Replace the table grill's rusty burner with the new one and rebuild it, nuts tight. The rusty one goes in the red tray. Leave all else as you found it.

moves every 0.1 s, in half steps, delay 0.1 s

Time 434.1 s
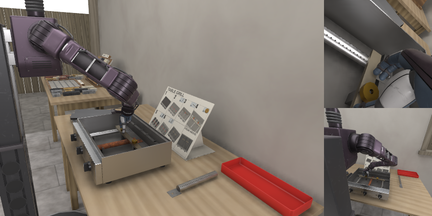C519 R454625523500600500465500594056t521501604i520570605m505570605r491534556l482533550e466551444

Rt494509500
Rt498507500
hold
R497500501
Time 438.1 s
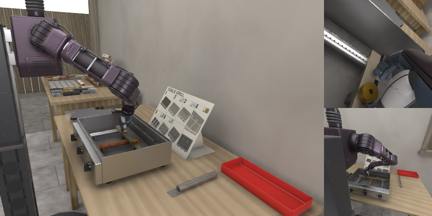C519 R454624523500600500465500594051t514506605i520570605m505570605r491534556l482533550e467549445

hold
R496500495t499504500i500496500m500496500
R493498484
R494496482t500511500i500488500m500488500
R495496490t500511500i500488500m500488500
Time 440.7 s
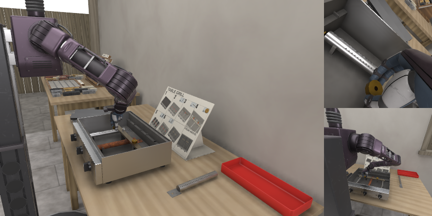C519 R442620514500600500453500588019t513522604i520553605m506554605r492534548l482534544e467547436

R476584490
R491578499
R497556501
R500528500
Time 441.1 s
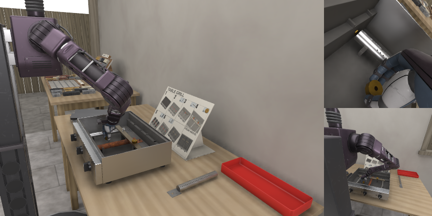C519 R434634510500600500447500585019t513522604i520553605m506554605r492535547l482535543e463554438

hold
hold
hold
R499500502t500508498i499497499m499496498
Rt499500500i500499500m500499500
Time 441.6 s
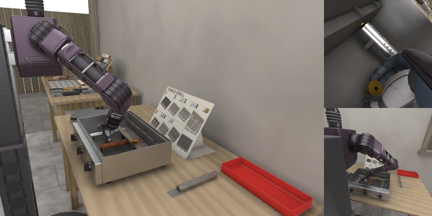C519 R435638510500600500447500585019t513522604i520553605m506554605r492535547l482535543e462556439

Rt500498500i500502500m500502500
Rt500496500i500504500m501504500
Rt500494500i500509500m500509500r500500501l500500501
Rt500494500i500508500l500500503
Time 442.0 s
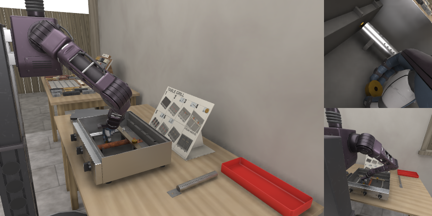C519 R435638510500600500447500585024t512519604i520555605m506556605r492535547l482535543e462556439

Rt500498500r500499505l500499503
Rm500501500r500499504l501498505
R497478501l500499503
R497438501r500500502e516470482
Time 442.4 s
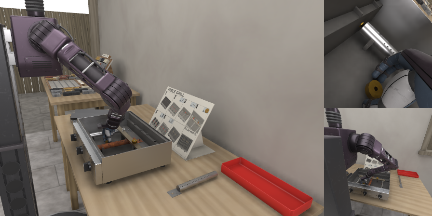C519 R435638510500600500447500585035t512515604i520563605m506564605r492534551l482534546e462556439

R504408498t500494500i500507500m500507500l500500501
R514400492r500500502
R535420482500504500500t500494500r500500503l501499502
R563456466499510502500r500500502l501500501
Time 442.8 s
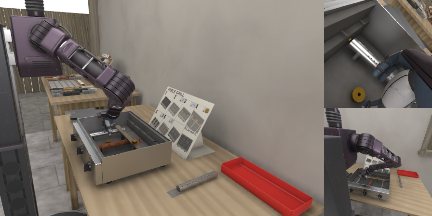C519 R436622509500600500447500585044t512512604i520568605m506568605r492534553l482533549e466548434

R582482454499514502500
R590494450498516499500
R588496449498514499500
R590496450500514500500
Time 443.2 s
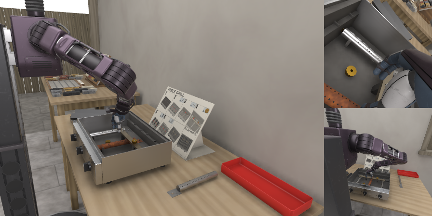C519 R451616501500600500455500589048t512509604i520570605m506570605r492534555l482533550e467538425

R583506453500514500500
R572524460500512500500
R547538473500508500500
R522548488
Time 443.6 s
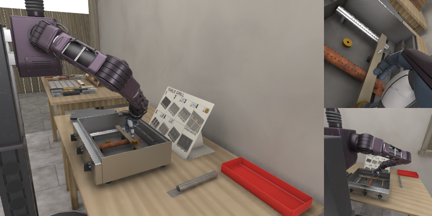C519 R468617491500600500464500593048t512509604i520570605m506570605r492534555l482533550e465536418

R502540504
R492520516
R497502524
R508498526
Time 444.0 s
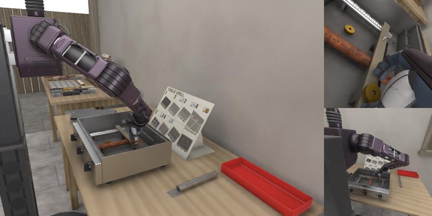C519 R471625491499600500465500594048t512509604i520570605m506570605r492534555l482533550e464541421

R511498528t500502500
R503498533t498505500
R493498531t500506500e511498521
R479498527t500509500
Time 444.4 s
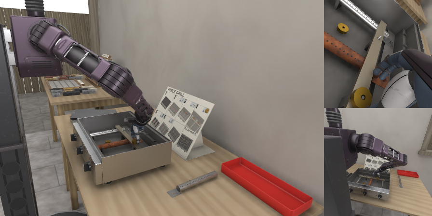C519 R473625495500600500465500594054t512503604i520570605m506570605r492534555l482533550e465542425

R469498516t502510500
R466500502t505509500
R468500487t508507500
R474500474t509502501
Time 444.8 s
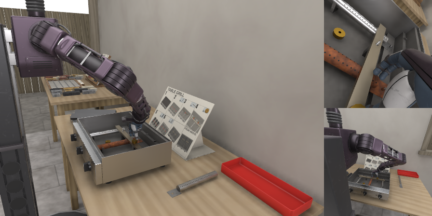C519 R469625499500600500465500594045t507512604i520570605m506570605r492534555l482533550e467541427

R487500468t508497501
R503502469t506492501
R516502474t503490501
R526502485t499488501
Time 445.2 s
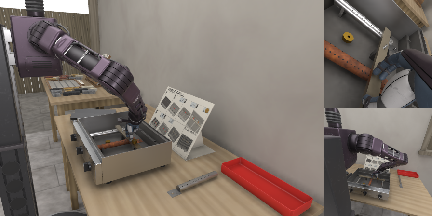C519 R466624494500600500465500594038t518519604i520570605m506570605r492534555l482533550e465540423

R529500499t496488501
R527498514t493490500
R520498524t492495500
R509498531t491500500
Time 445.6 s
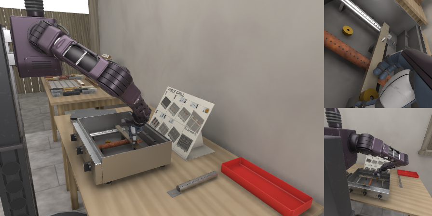C519 R471625492500600500465500594053t520504605i520570605m506570605r492534555l482533550e465541423

R493498531t491505500
R480498528t493508500
R472498515t497511500e506494509
R467498503t502511500
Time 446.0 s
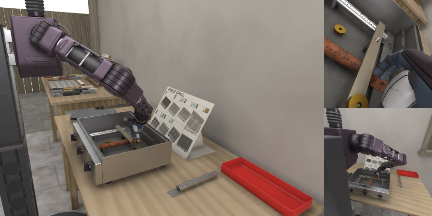C519 R471625498500600500465500594057t507500604i520570605m506570605r492534555l482533550e466542426

R467498489t507511501
R473500479t511507501
R484502469t513502501
R498502466t513495502
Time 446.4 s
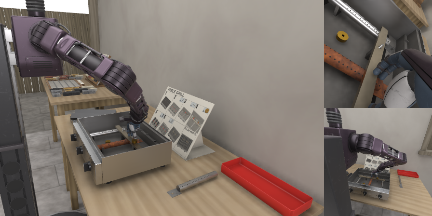C519 R467624498500600500465500594040t504517603i520570605m506570605r492534555l482533550e467540425

R514504469t510489502
R526504481t505485502
R531502491t499484501
R526500495t495487500
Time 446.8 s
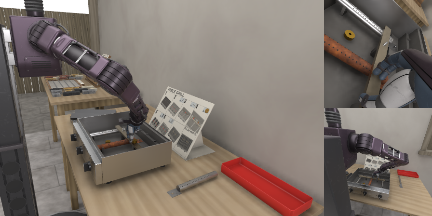C519 R468624492500600500465500594041t522516604i520570605m506570605r492534555l482533550e465540422

R518498497t494491500
Rt494499500
Rt495504500
hold
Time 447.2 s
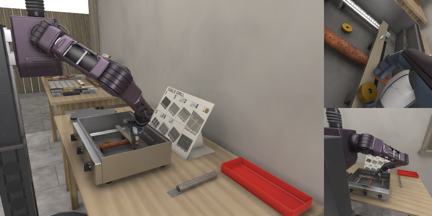C519 R473625491500600500465500594054t516503605i520570605m506570605r492534555l482533550e465540422

Rt498504500
R497500501
R490500505
R483500508
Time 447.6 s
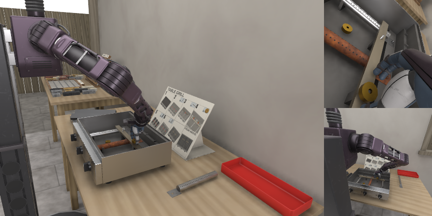C519 R472625491500600500465500594049t512508605i520570605m506570605r492534555l482533550e465540422

R493498515
R506498520
R507498530t502504500
R499498532t502506500
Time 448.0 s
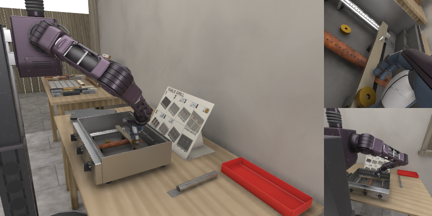C519 R472625494500600500465500594053t512504604i520570605m506570605r492534555l482533550e465540423

R487498529t502508500
R475498522t503511500e509494515
R468498511t506511500e505492503
R464498497t509510500
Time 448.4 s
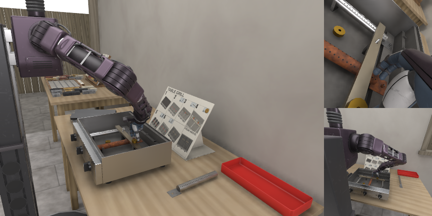C519 R470624499500600500465500594050t506507604i520570605m506570605r492534555l482533550e467541427

R469500481t510505501
R481502470t509499501
R498502468t506495501
R511500474t502494501
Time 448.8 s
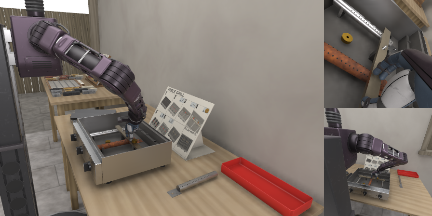C519 R466624495500600500465500594040t517517604i520570605m506570605r492534555l482533550e466539424

R521500485t499493500
R525500497t497494500
R525498509t495494500
R523498519t493496500
